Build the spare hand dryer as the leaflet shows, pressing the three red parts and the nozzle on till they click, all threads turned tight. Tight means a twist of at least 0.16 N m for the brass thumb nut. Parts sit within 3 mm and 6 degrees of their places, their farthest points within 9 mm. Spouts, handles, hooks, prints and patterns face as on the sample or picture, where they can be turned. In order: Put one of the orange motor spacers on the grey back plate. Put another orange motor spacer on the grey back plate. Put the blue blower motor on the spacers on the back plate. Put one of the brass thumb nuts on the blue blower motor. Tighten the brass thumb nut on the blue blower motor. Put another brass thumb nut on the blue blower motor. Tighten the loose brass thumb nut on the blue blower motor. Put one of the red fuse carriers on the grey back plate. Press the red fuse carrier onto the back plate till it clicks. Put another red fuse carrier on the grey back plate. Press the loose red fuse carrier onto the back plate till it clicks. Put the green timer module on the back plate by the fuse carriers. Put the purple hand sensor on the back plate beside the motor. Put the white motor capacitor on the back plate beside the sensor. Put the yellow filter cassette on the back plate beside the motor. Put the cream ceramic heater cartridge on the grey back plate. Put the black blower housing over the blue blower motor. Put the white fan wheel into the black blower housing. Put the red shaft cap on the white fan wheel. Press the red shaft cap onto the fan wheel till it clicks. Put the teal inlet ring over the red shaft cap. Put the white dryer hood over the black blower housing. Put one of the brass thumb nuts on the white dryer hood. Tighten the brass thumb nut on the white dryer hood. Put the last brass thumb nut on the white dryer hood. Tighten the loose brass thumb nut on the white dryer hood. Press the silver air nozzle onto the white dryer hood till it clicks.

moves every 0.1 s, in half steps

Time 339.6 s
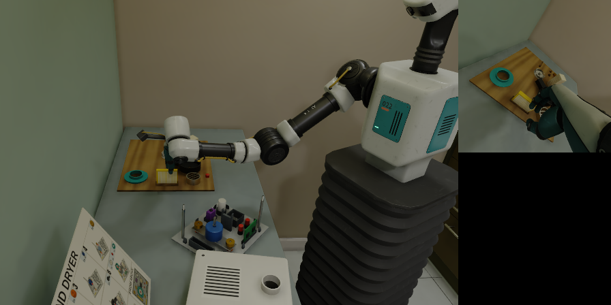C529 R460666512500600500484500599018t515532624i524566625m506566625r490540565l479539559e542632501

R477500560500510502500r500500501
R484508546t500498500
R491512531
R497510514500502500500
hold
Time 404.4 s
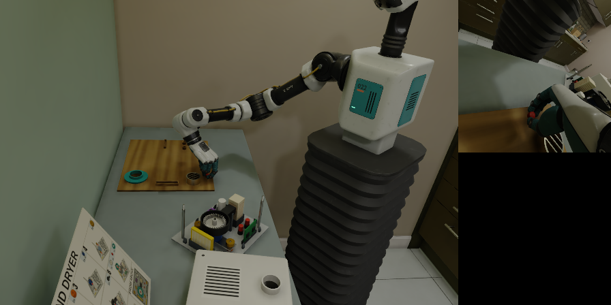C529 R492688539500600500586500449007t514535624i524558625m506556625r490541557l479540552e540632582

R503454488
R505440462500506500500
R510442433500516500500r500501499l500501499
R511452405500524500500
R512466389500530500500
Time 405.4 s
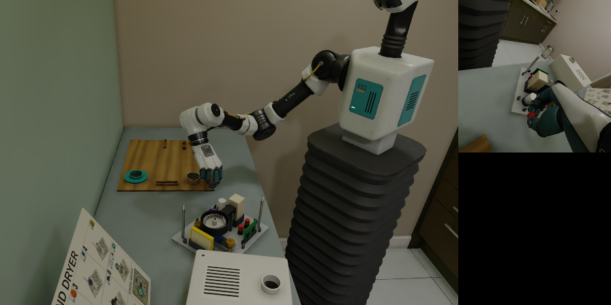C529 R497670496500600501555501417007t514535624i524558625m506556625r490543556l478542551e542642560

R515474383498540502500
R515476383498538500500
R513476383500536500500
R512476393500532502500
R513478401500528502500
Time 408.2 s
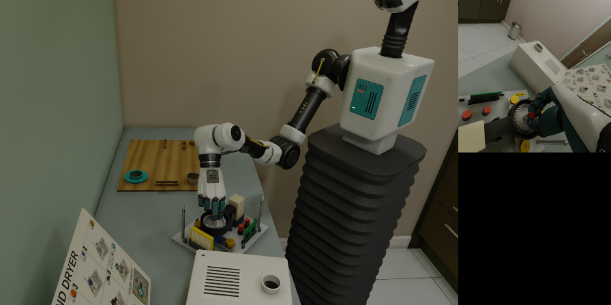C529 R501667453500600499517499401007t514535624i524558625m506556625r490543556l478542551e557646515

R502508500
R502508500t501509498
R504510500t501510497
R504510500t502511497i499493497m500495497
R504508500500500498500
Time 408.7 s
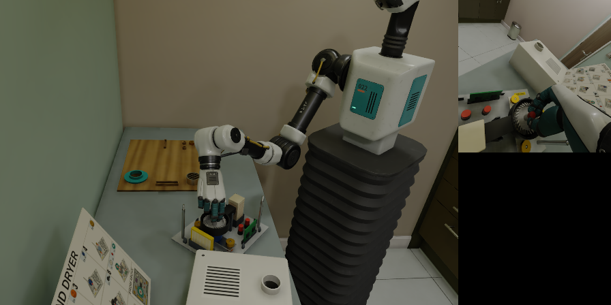C529 R501669453499600499517499401006t514535624i524557625m506555625r490543556l478542551e557646516

hold
hold
Rt502510498i499495499m499497499
R504504500t501504499i499498500m500499500
R504496500t500499500i500501500m500501500
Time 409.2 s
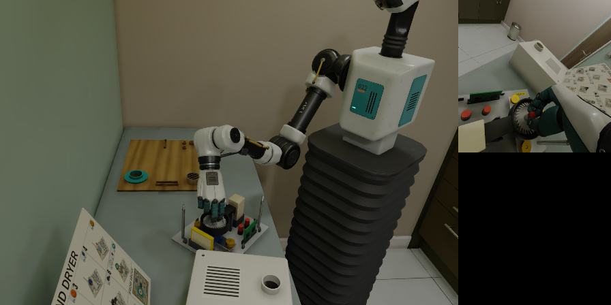C529 R501669453500600499517499401007t514534625i524557625m506555624r490543556l478542551e557646516

R504490500t500497500i500503500m501503500
R504482498t500496500i500504500m500504500
R504476496
R505474494i500502500m500503500
R505476494t501499500i500502500m500503500r500497503l500499501
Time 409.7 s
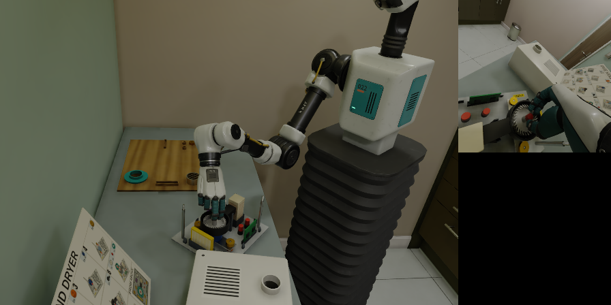C529 R501665452500600499517499401015t514530625i524561625m507560625r490543556l478542551e556646515

Rt501500500r500498506l501498505
Rm500502501r500499505l500498504
R502496498r500500503l501498504
Rr500500502l501499505
Rr500500502l501500504
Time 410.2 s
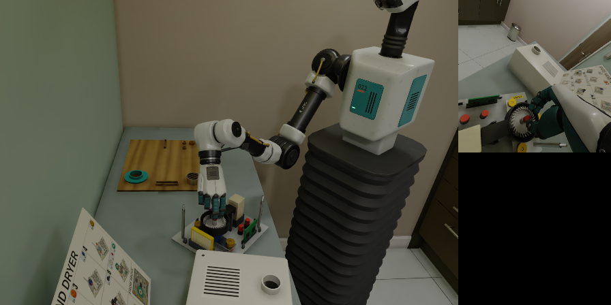C529 R501664452500600499517499401018t515530625i524563625m507563625r490540562l479539557e556645514

Rt500506500i499495500m500495500r500500504
R504496500500500502500
Rt500506500i500495500m500494500l500500501
R502498500t500506500i500495500m500494500r500500501
R502500498t500505500i500495500m500494500
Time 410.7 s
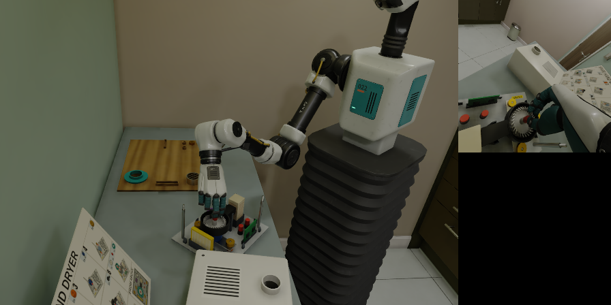C529 R501664452500600499517499401005t515537625i524557625m507557626r490540566l479539560e556645514

R502502498t500505500i500495500m500494500
Rt500502499i500498499m500498499
Rt501507498i499497499m499496498r500500499l500500499
Rt501511496i499495498m499495497r500500497l501500497
Rt501515495i498493498m499493497
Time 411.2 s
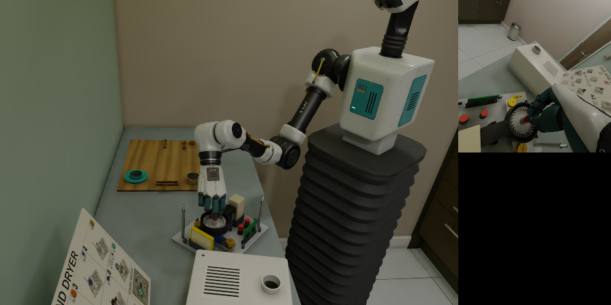C529 R501664451500600499517499401000t515543624i523552625m506551625r490540565l479539559e556645514

Rt500505498i500497499m500497499r500500497l501501497
Rt500502499i500499500m500499500r500500497l501500497
Rl500500498
R502498502r500501498l500501498
Rm500498499
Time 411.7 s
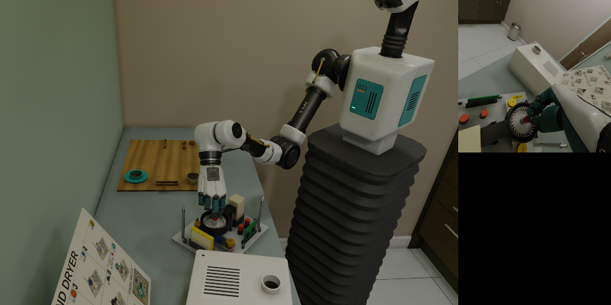C529 R501664451500600499517499401000t515543624i524552625m506551625r490540560l479540555e556645514

Rl500501500
R504496500
hold
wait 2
R502502498
R502508498
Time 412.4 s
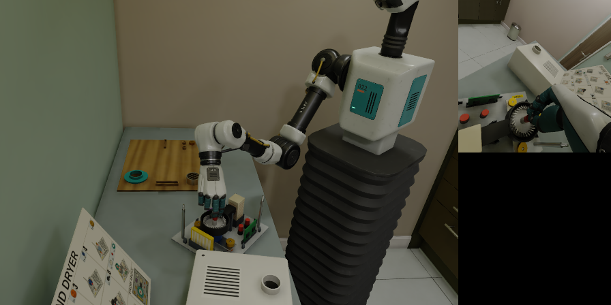C529 R501665452500600499517499401000t515542624i524552625m506551625r490541560l479541555e556645514

R504512500
R504516500t500506499i499498499m500497499r500500501
R504520500t501511497i498495498m499495498r500501500
R502524498t501514495i498494497m499494497r500501498l500500498
R502530498
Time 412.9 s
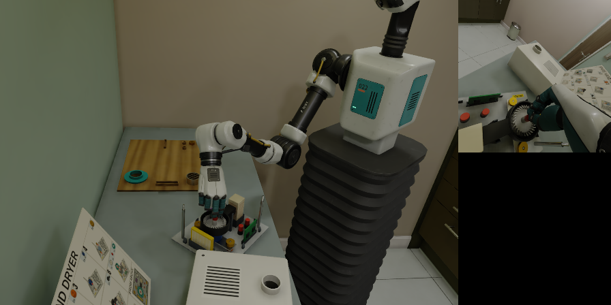C529 R501665452499600498517499401000t515544624i523552625m506550625r490542559l478541554e557646514

R502532496m500494497r500501497l500501498
R502534496m500494497l500501498
R503536494t501511495i499494498r499501498
hold
Ri498493498
Rt501512496
hold
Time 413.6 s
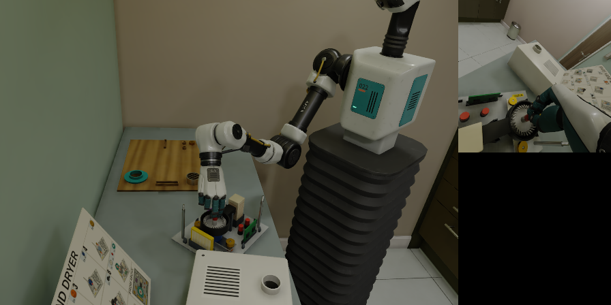C529 R501665452498600499517499401000t516544623i523552625m506550625r490543556l478542551e556645514

hold
R494480501500502498500t500508497i500497498m500498498
R489462511500504498500t499490501i501512501m500513501r500498503l501498502
R465460531498512500500t499470502i501528501m501525501r500498507l501498507
R453488558500520500500t499464501i501527501m501528501r500498508l500498505
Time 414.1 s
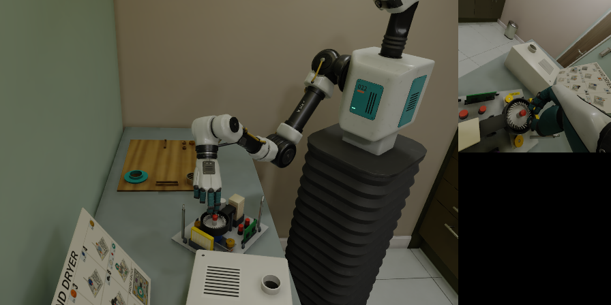C529 R496661456500600499512499401026t515528625i524570627m507567626r490541561l479539556e553645516

R435502576500530500500i499523499m500524500l500499503
R428508582500536500500i499511499r500499503l500500502
R422512581500540500500r500500502
R422516579500544500500l501500502
R423516579502548500500
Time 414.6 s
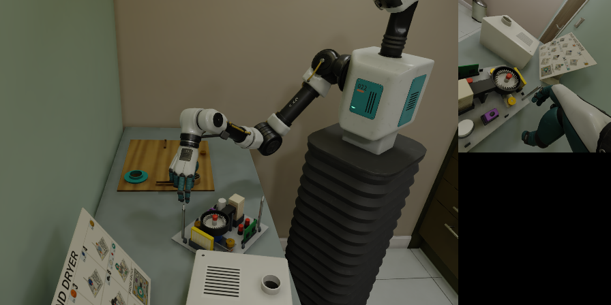C529 R477664476500600499478499402062t515508624i523586626m507585625r490540566l478539559e544645536

R424514581502550500500
R424512581500550500500
R424516581500552500500
R422514581502552500500
R422516581502552500500
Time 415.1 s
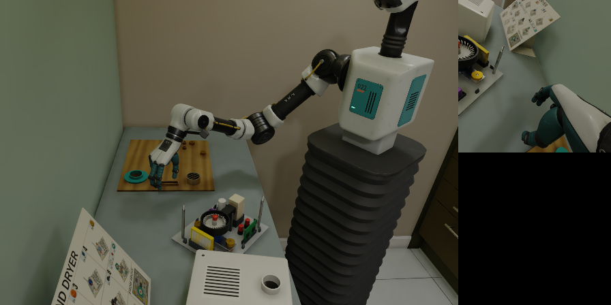C529 R457669497501600500439501421062t515508624i523586626m507585625r490540566l479539559e539641551

R424514581502550502500
R424514581502550502500
R425512579500546500500
R425514578500542500500
R431512572500536500500
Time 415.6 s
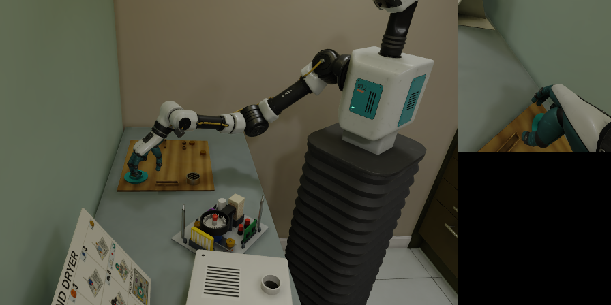C529 R438673517502600500413501451062t515508624i523586626m507585625r490540566l479539559e534636555

R438512567502530502500
R449510556502522502500
R460514547502516502500
R473516532502512502500
R484518521
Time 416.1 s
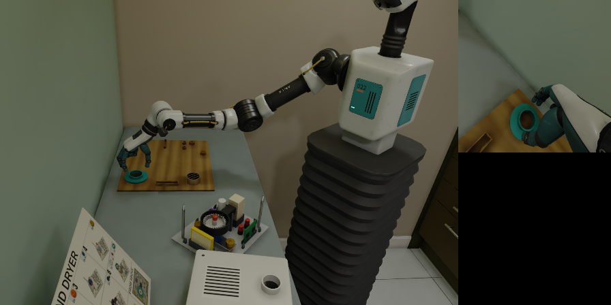C529 R426678529501600500406501466062t515508624i523586626m507585625r490540566l479539559e528630553

R493510507500502500500
R500502504
hold
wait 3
R504494498
hold
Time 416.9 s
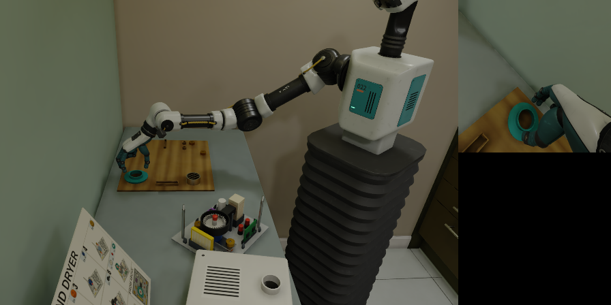C529 R426679530501600500406501466062t515508624i523586626m507585625r490540566l479539559e527629552

hold
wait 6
R504506502500502502500
R502516504500502504500
R504524504
R504522502
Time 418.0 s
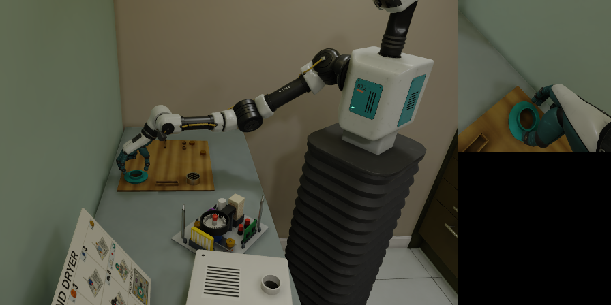C529 R425682530500600500406500467062t515508624i523586626m507585625r490540566l479539559e527629551

R504520500
R502514500
R502506500
hold
hold
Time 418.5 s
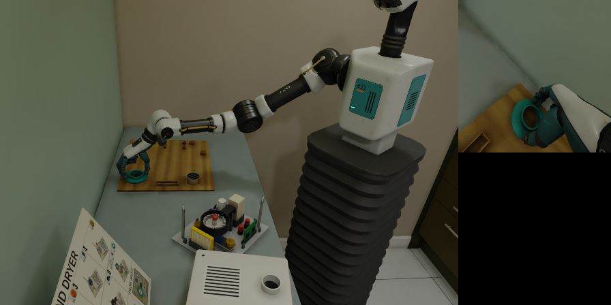C529 R425686530500600500406500467062t515508624i523586626m507585625r490540566l479539559e527629550

Rm500501500
hold
Rt500506500i500496500m500495500
hold
Ri500496500
Rt500504500i500496500m500495500
R504496500t500504500i500495500m500495500
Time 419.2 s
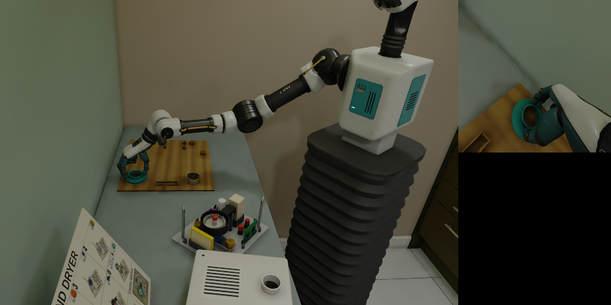C529 R425686530500600500406500467052t515514624i523581626m507580625r490540566l479539559e527629550

Rt500504500i500495500m500495500
Rt500499500i500495500m500495500
Ri500494500m499500500
Rt501508499i500497499m500497499r500500499
Rt501518498i500495499m500495498r500500497l500500498
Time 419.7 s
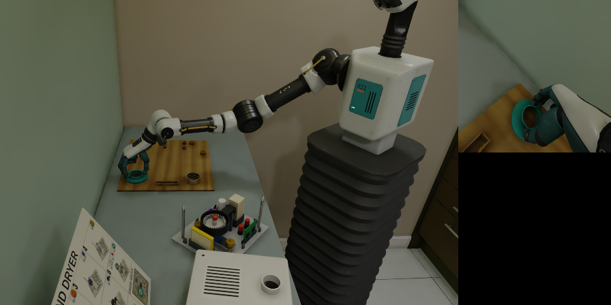C529 R425686530500600500406500467047t515513624i524575626m506576625r490540566l479539559e527629550

Rt502525495i499492498m500490497l501500497
Rt502522496i499490498r500500497
Rt502522496i499488498m499488497r500500497l501501497
R504496498
Rr500500497l500500498
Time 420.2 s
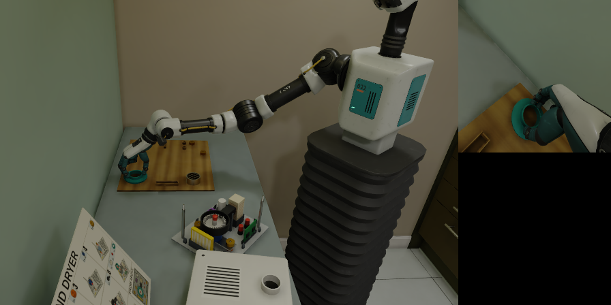C529 R425686530500600500406500467044t515517624i524576625m506575625r490540561l479540555e527629550

Rm500489497r500501497l500500498
hold
Rr500501497l500501498
hold
hold
R506474499r500501499l500501499
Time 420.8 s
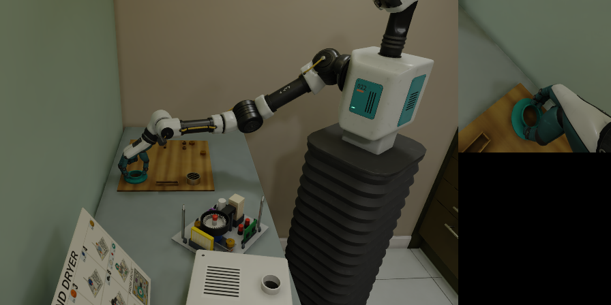C529 R425686530500600500406500467044t515517624i524576625m506575625r490541557l478541552e527629550

R512450497
R527428494500502500500
R547424490500504500500r500501499
R566420484500508500500
R578422479500508500500
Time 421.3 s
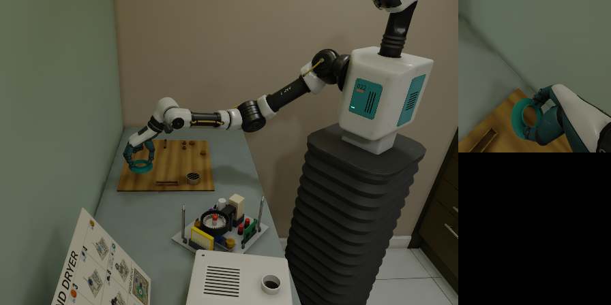C529 R433671528499600500405499470044t515517624i524576625m506575625r490543556l478541551e532633560

R576430477500508500500
R568440480500506498500
R558450483500506498500
R545460486
R529476491
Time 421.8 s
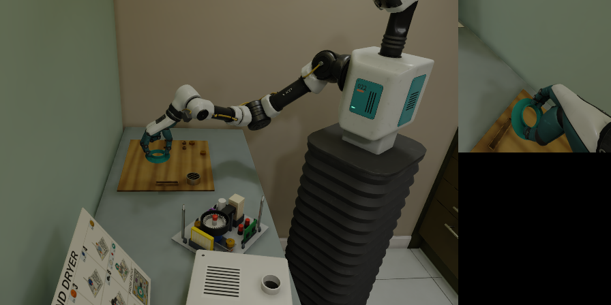C529 R448658524499600501403499475044t515517624i524576625m506575625r490543556l478541551e538636569

hold
hold
R502496500
hold
B499503502
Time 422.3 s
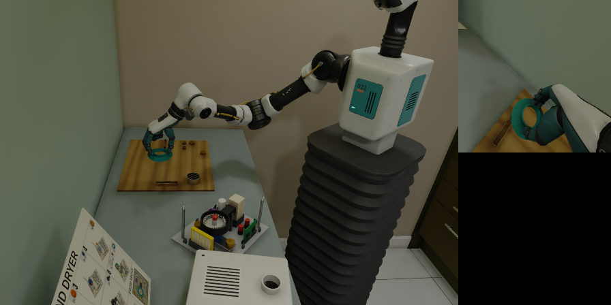C529 R450656523500600500403500475044t515517624i524576625m506575625r490543556l478541551e538635570

B497510507
B494522515
B491533524
B488543531
B486551536
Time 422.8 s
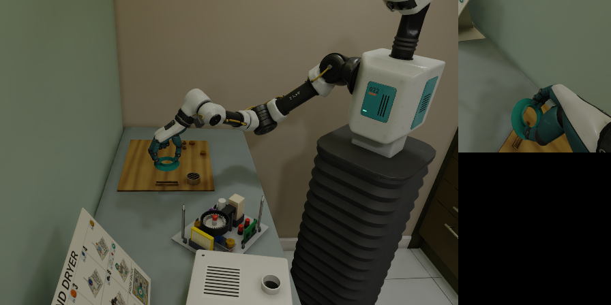C529 R460656505500600500405500469044t515517624i524576625m506575625r490543556l478541551e545636557

B485556539
B484557540
B484555539
B485552537
B487545533
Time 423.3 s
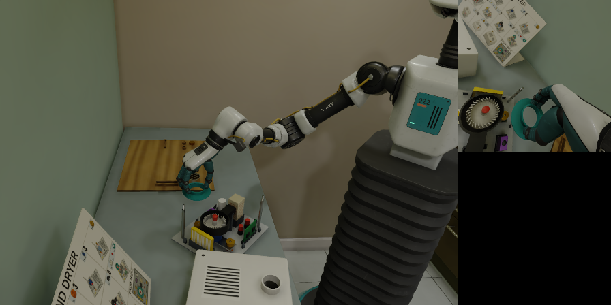C529 R489656467500600501410500456044t515517624i524576625m506575625r490543556l478541551e565635531

B490536526
B493526519
B496515510
Rt501523495i498489498
hold
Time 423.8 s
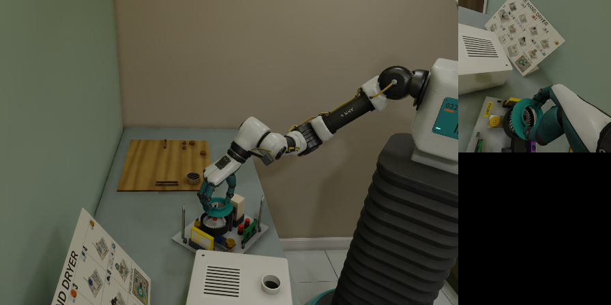C529 R502656453499600501413500451044t515517624i524576625m506575625r490543556l478541551e574635521

hold
hold
hold
hold
hold
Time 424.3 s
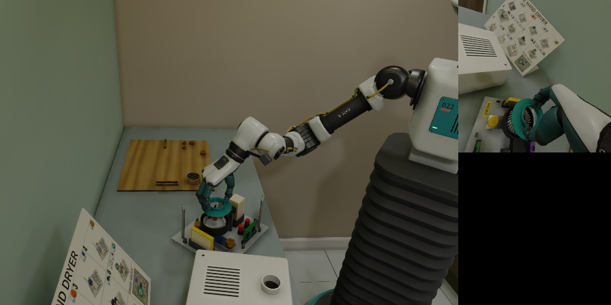C529 R502656453500600500413500451044t515517624i523576625m506575625r490543556l478541551e574635521

hold
hold
hold
hold
R503512499
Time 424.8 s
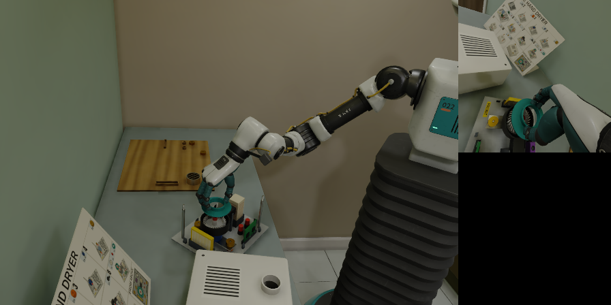C529 R501656453500600500413500451044t515517624i523576625m506575625r490543556l478541551e574635521

R501530498
R501538498
R501530498
R501514498
hold
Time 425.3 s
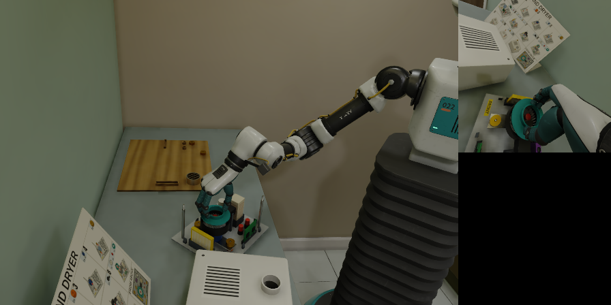C529 R501664453500600500413500451044t515517624i523576625m506575625r490543556l478541551e577638520

hold
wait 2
Rt500522495
R503496499
hold
hold
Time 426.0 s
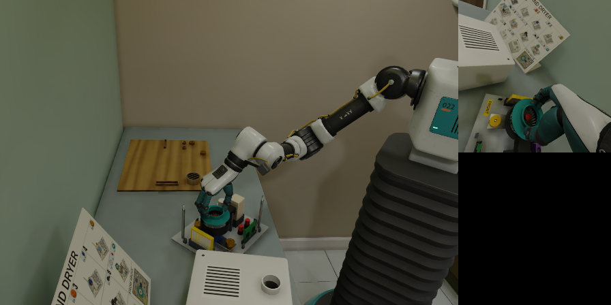C529 R501664453500600500413500451044t514517624i523576625m506575625r490543556l478541551e577638520

R503498499
hold
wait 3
R502498501498500499500
R502500501
R504504501
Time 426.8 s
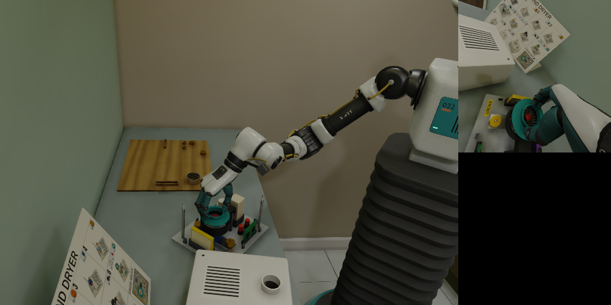C529 R501664453500600500413500451044t514517624i523576625m506575625r490543556l478541551e577638520

R504508499
R504508499
R503508499
R502508501
R502510501
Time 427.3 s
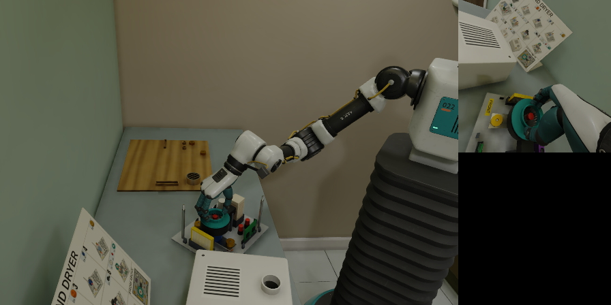C529 R501667452500600500413500451044t514517624i523576625m506575625r490543556l478541551e578639520

R502506501
R503502499t502522495
hold
hold
Rt501513498i500494499m500494499
R502502501t500501500i500499500m500499500
